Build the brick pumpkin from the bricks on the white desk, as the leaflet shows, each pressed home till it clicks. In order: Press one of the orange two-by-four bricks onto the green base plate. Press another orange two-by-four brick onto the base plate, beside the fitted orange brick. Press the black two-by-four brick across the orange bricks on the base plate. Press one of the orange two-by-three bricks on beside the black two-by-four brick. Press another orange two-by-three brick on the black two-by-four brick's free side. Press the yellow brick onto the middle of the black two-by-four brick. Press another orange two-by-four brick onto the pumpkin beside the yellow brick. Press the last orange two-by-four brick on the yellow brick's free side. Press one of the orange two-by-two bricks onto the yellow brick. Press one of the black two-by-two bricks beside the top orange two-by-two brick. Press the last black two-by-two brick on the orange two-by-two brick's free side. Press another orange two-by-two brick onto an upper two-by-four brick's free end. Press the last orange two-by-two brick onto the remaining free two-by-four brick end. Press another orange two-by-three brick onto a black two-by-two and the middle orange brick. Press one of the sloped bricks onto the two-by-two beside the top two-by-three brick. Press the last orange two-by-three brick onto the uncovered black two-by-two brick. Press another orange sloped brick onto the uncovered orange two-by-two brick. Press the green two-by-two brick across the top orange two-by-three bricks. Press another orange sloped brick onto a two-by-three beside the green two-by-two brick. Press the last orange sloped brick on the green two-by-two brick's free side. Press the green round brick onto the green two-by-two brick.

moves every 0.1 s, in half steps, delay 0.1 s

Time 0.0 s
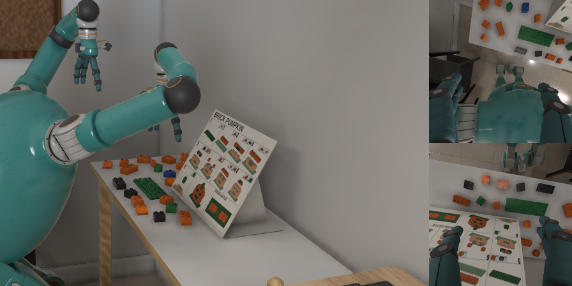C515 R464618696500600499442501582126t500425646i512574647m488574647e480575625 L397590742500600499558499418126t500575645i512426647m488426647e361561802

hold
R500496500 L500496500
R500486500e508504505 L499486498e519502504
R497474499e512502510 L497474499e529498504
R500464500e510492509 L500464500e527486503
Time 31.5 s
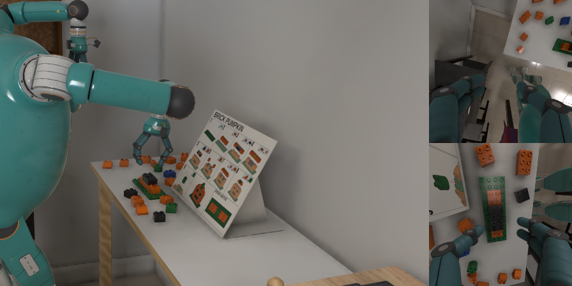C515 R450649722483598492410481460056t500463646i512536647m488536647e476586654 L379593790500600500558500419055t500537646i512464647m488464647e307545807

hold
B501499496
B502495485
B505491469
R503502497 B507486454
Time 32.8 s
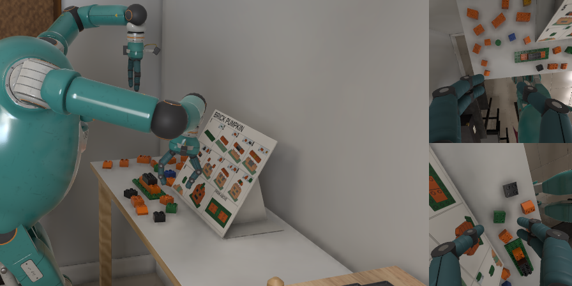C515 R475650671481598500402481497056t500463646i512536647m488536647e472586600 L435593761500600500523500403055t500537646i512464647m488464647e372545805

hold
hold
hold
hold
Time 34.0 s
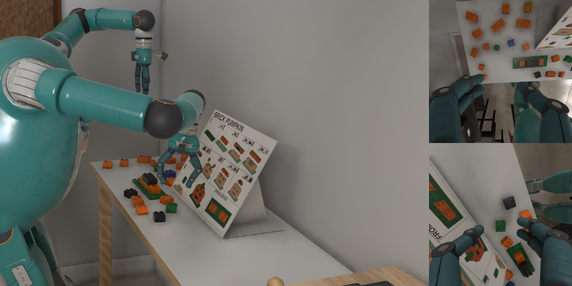C515 R474644662484599500401484501056t500463646i512536647m488536647e470583591 L441599763500600500533500406055t500537646i512464647m488464647e378546803

R490430424500506494500 L545582562500448500500
R490426418500508494500 L547590566502446499500
R490424418498508494500 L549592567502444499500
R490424418498508494500 L549590567501444497500
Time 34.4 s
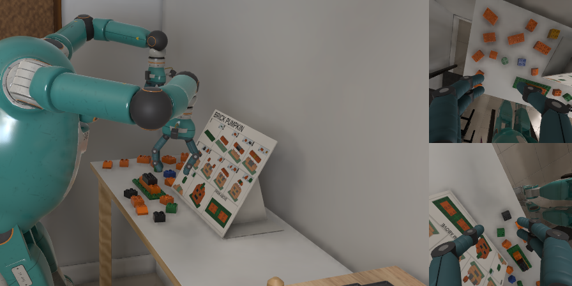C515 R473629645488599501401488507056t500463646i512536647m488536647e465574574 L451618777499600500566501425055t500537646i512464647m488464647e381551804

R490424418498508494500 L549590567501444497500
R492422417500508494500e441438430 L549590567502444499500e541536495
R492422417500508494500 L551590566502444499500
R491424420498508494500 L551588566501446497500
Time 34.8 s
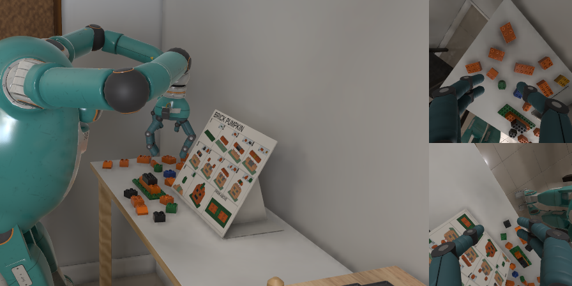C515 R471612628494600501401494513056t500463646i512536647m488536647e454561558 L462637792499600500591501459055t500537646i512464647m488464647e389560804

R491430422498508494500 L548588565501446497500
R492436430498506494500 L543576556501452497500
R493448443498504494500 L534562545502462499500
R496464461499504496500 L525542531502474499500
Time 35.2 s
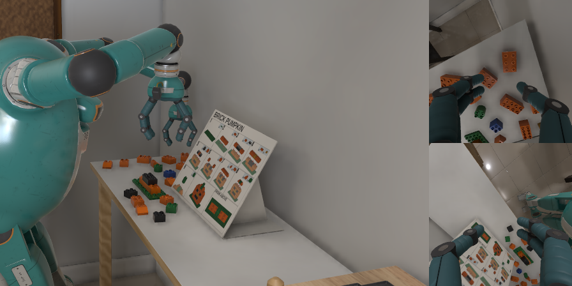C515 R469597612499600501402499518056t500463646i512536647m488536647e439551546 L471655805500600500600500496055t500537646i512464647m488464647e400571801

R498478477 L515524518502484499500
R498492490 L507510508
R499498498
R500500500 L500500500499500498500
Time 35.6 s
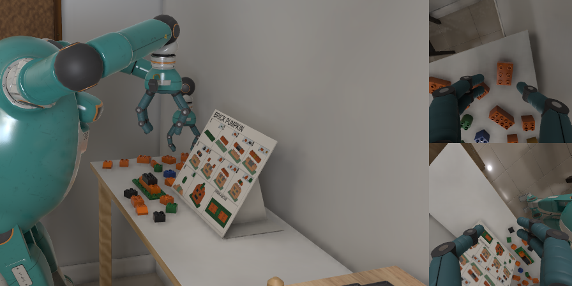C515 R469593607500600500402500519056t500463646i512536647m488536647e433548543 L474660809500600500600500506055t500537646i512464647m488464647e404576799

hold
L502498499500500500500
hold
L500500500
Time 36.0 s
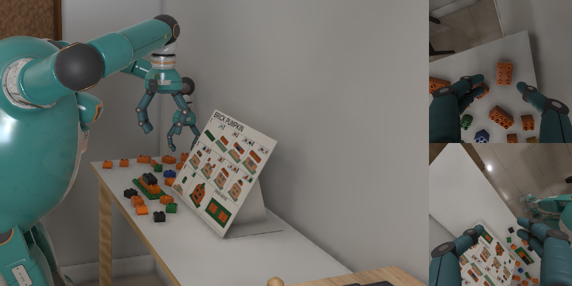C515 R469593607500600500402500519056t500463646i512536647m488536647e433548543 L474660808500600500600500506055t500537646i512464647m488464647e404576799

hold
hold
L506518504t500491500i500508500m500508500
L512536508t500488500i500512500m500512500
L511542506t500487500i500512500m500512500
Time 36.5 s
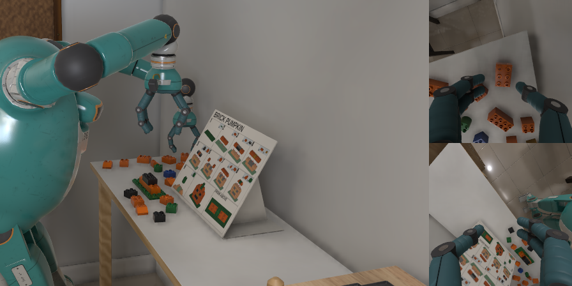C515 R469593607500600500402500519056t500463646i512536647m488536647e433548543 L475662809500600500600500506048t500533646i512467647m488467647e405577799

L505534502t500487500i500512500m500512500
L500520500t500489500i500512500m500512500
Lt500497498i500502499m500502499
Lt500495497i500503498m500503498
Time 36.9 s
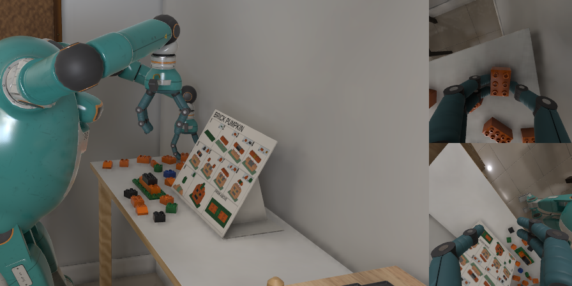C515 R469593607500600500402500519056t500463646i512536647m488536647e433548543 L476668810500600500600500506027t500522647i512478648m488478648e408581797

L500502500t500491495i500505497m500505497
L500496500t500491497
R500500500 L499486496t500491497i500506498m500506498
L494474485500498500500t500492498
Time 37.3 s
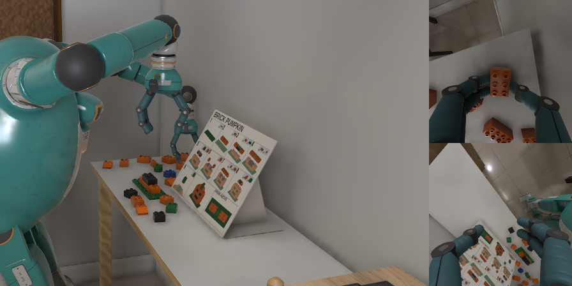C515 R469593607500600500402500519056t500463646i512536647m488536647e433548543 L475668810500600500600500506027t500522645i512477646m488477646e408581797

L489466470500496500500
L481464450500494500500
L473468429500490500500
L465476415500488500500
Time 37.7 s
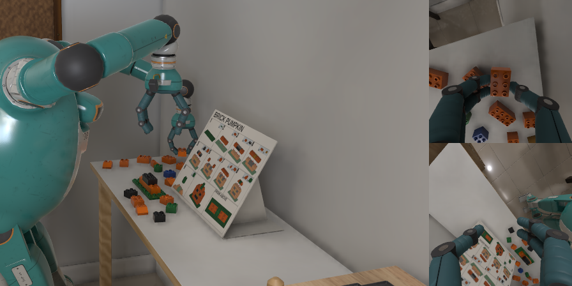C515 R469593607500600500402500519056t500463646i512536647m488536647e433548543 L473660801500600500600500510027t500522645i512477646m488477646e404576799

L462484407498486501500
L463488403498486501500e490480506
L462492401498486501500e496484501
L462494401500486500500
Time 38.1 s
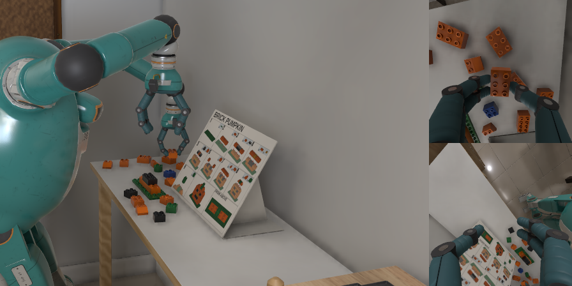C515 R469593607500600500402500519056t500463646i512536647m488536647e433548543 L465657781500600500598500520027t500522645i512477646m488477646e399571802

L462490401500486500500
L460496402498486501500
L463494403498486501500
L463492403498486501500
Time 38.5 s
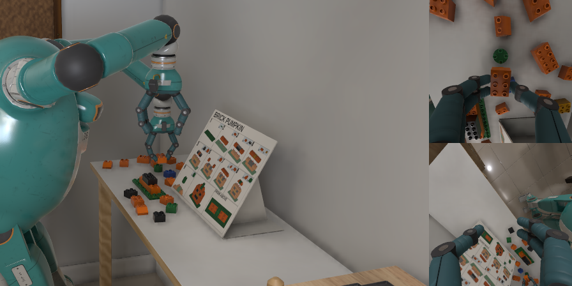C515 R469593607500600500402500519056t500463646i512536647m488536647e433548543 L456656759500600501595499530027t500522645i512477646m488477646e400570801

L464492405498486501500
L469494418500488500500e536512482
L474496433500490500500e534510483
L482498453498492501500
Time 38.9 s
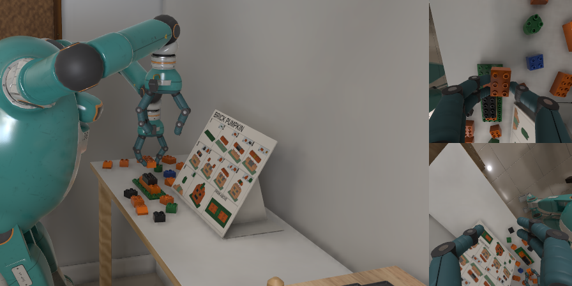C515 R469593607500600500402500519056t500463646i512536647m488536647e433548543 L449654740501600501592499538027t500522645i512477646m488477646e406573798

L490498474
L496498489
hold
hold
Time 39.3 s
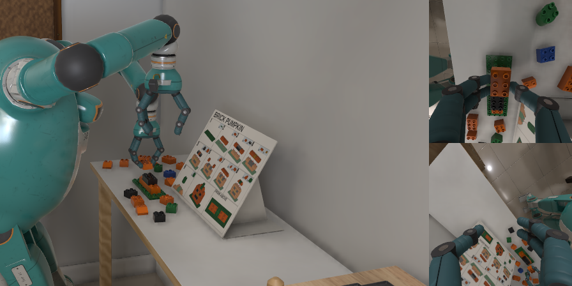C515 R469593607500600500402500519056t500463646i512536647m488536647e433548543 L447654735500600500591500541027t500522645i512477646m488477646e410574796

hold
L496510500501498502500i500506499m500506499
L493518498500498504500t500493498i500505499m500505499
L495526498
L499528498t500494498i500505499m500505499
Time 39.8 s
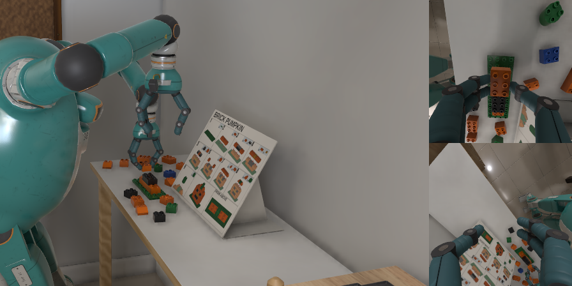C515 R469593607500600500402500519056t500463646i512536647m488536647e433548543 L446656735499600500591501542027t500522645i512477646m488477646e410576796

L501524497t500495499i500504499m500504499
L501516497
L500510500
L500508500t500496498
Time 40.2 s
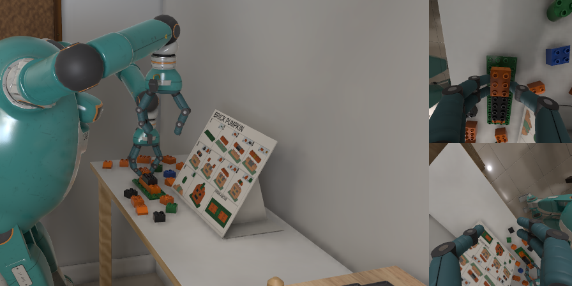C515 R469593607500600500402500519056t500463646i512536647m488536647e433548543 L446661734498600500591502542028t500522646i512477646m488477646e411579795

Lt500496499i500503500m500503500
Lt500497499
Lt500494499i500504499m500504499
Li500505499m500505499
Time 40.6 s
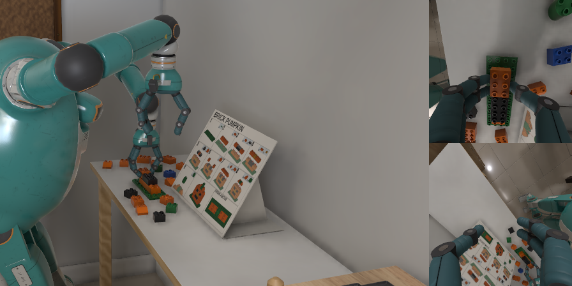C515 R469593607500600500402500519056t500463646i512536647m488536647e433548543 L446662734498600500591502542028t500522645i512477647m488477647e411579795

Lt500495499
L501502502t500496499i500504499m500504499
L501500502500498500500t500497499i500503499m500503499
L501502502t500498499
L501506502i500502499m500502499
Lt500497499i500503499m500503499
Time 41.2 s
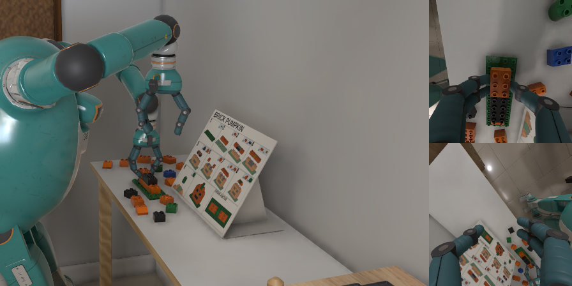C515 R469593607500600500402500519056t500463646i512536647m488536647e433548543 L446662734498600499591502542028t500522645i512477646m488477646e411579795

Lt500494499i500505499m500505499
Lt500492498i500507499m500507499
hold
Lt500490497i500509498m500509498
L500508500t500481493i500516495m500516495
L500514500t500474488i500521492m500521492
L500522500
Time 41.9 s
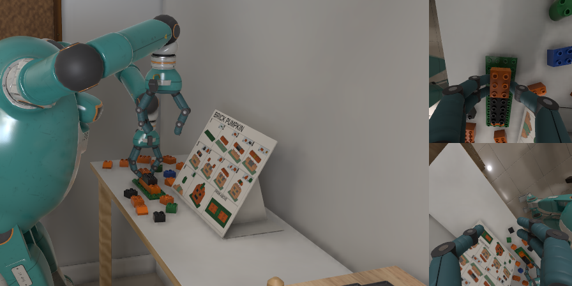C515 R469593607500600500402500519056t500463646i512536647m488536647e433548543 L446662734498600500591502542026t500521645i512477646m488477646e411580795

L500524500
L500522500t500474488m500521493
Lt500473487i500523492m500523492
Lt500471486i500524492m500524492
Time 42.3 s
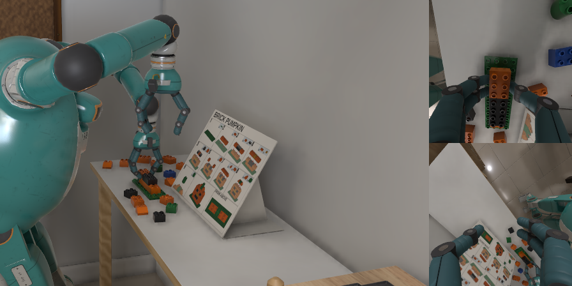C515 R468593607500600500402500519056t500463646i512536647m488536647e433548543 L446663734499600500591501542025t500519644i512477645m488477646e411581795

Lt500471485i500525491m500525491
Lt500477490i500519494m500519494
L498512501t500492498i500507499m500507499
L498504501t500501500i500499500m500499500
L498502501t500502500i500498500m500498500
L500498500t500503500i500497500m500497500
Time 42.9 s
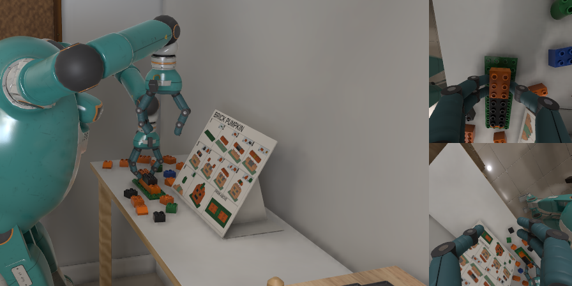C515 R469593607500600500402500519056t500463646i512536647m488536647e433548543 L446663734498600499591502542028t500521644i512476646m488476646e411581795

L499492498t500504500i500497500m500497500
L500484500t500514500i500489500m500489500
L502474510500498500500t500513501i500491501m500491501
L505468524500496500500i500493501e487466511
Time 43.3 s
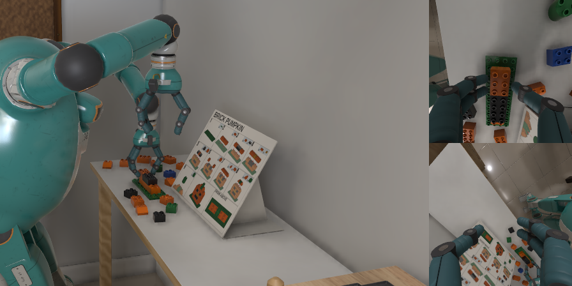C515 R469593607500600500402500519056t500463646i512536647m488536647e433548543 L446661735498600499591502542044t500530645i512469646m488469646e411580795

L508466544500492500500m500497500
L514472563500490500500
L520484585502486499500t500501500i500499500m500499500
L521500599502482499500
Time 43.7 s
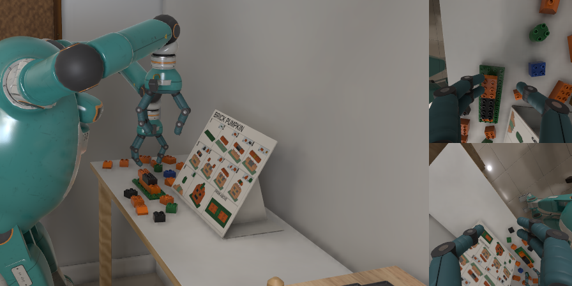C515 R469593607500600500402500519056t500463646i512536647m488536647e433548543 L449654746499600500588501548054t500536645i512465647m488465646e405572799

L521510605500482500500
L522514607500482500500
L523516609500482500500
L522518607502482499500
